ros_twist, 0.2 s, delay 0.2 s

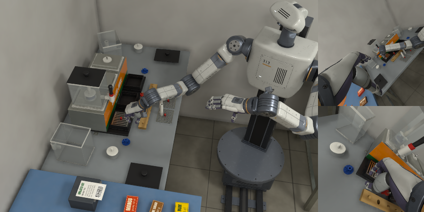R 566 -558 103, -1 -1 -100, 34 -94 1, 12, tips 16 27 123, 16 65 125, 7 44 73, -10 40 65, -22 39 59. L 573 -88 458, 0 -36 -93, 0 93 -36, 96, tips 15 12 123, 21 -106 124, 4 -106 125, -13 -107 122, -28 -104 102. Base. Camera 1542 194 1527, -59 -35 -73, -52 85 1

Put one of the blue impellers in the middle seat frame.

right_twist: {linear: {x: 0.109, y: -0.012, z: -0.054}, angular: {x: 0.01, y: -0.01, z: 0.02}}
right_gripper: {position: 0.016}
right_thumb: {thumb_x: 0.000, thumb_y: 0.000, thumb_z: 0.000}
right_index: {index_x: 0.000, index_y: 0.000, index_z: 0.000}
right_middle: {middle_x: 0.001, middle_y: -0.001, middle_z: 0.005}
right_ring: {ring_x: 0.000, ring_y: 0.000, ring_z: 0.000}
right_little: {little_x: 0.000, little_y: 0.000, little_z: 0.000}
left_twist: {linear: {x: 0.000, y: 0.000, z: 0.000}, angular: {x: 0.00, y: 0.00, z: 0.00}}
left_gripper: {position: 0.096}
left_thumb: {thumb_x: 0.000, thumb_y: 0.000, thumb_z: 0.000}
left_index: {index_x: 0.000, index_y: 0.000, index_z: 0.000}
left_middle: {middle_x: 0.000, middle_y: 0.000, middle_z: 0.000}
left_ring: {ring_x: 0.000, ring_y: 0.000, ring_z: 0.000}
left_little: {little_x: 0.000, little_y: 0.000, little_z: 0.000}
cmd_vel: {linear: {x: 0.000, y: 0.000}, angular: {z: 0.00}}
